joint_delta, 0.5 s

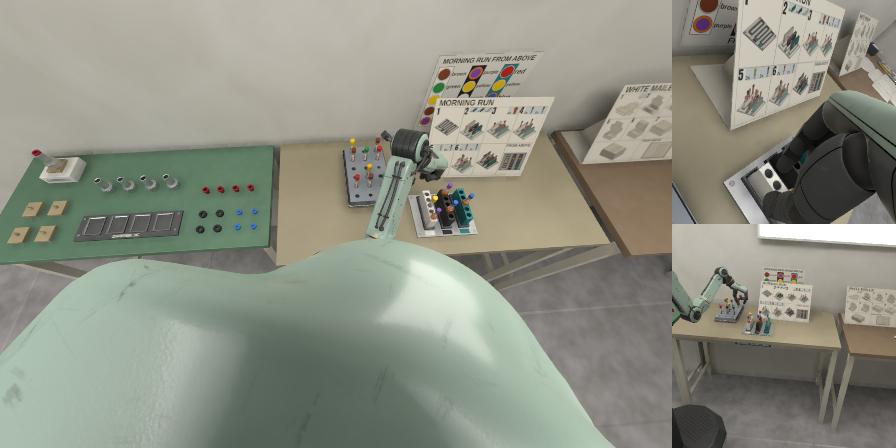R joints -7 18 109 -24 -98 32, 646 -4 184, 0 0 -100, 81 -59 0, 13, tips 19 34 149, 21 79 150, 8 53 89, -13 49 79. Torso joints 745. Base. Camera 86 27 853, 39 19 -90, 44 -90 0

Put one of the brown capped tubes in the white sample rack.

R368523439455494595500t500500500i500499500m500500500r500500500 B500500500
